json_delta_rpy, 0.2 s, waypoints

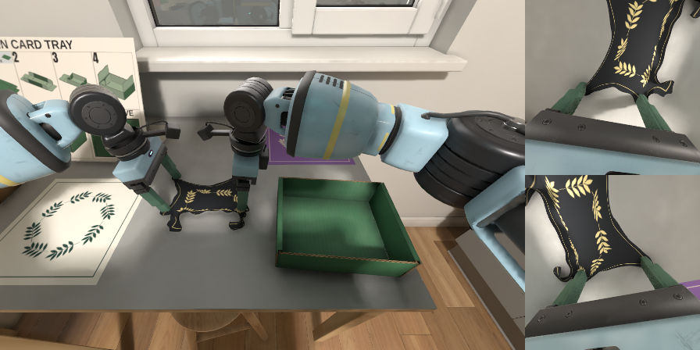R 550 44 794, 0 13 -99, 100 0 0, 97. L 543 218 795, 1 -23 -97, -100 -4 0, 90. Base. Head 0 46. Camera 238 -1 1154, 70 0 -71, 0 -100 0

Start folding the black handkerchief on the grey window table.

{"right": {"position": {"x": 0.9, "y": -2.1, "z": -11.0}, "rotation": {"roll": -0.4, "pitch": 0.5, "yaw": 0.3}, "grip": 0.87}, "left": {"position": {"x": 1.8, "y": 9.4, "z": -10.9}, "rotation": {"roll": 1.3, "pitch": 0.5, "yaw": 0.2}, "grip": 0.85}, "base": {"forward": -0.2, "left": 0.0, "turn_left": 0.0}}
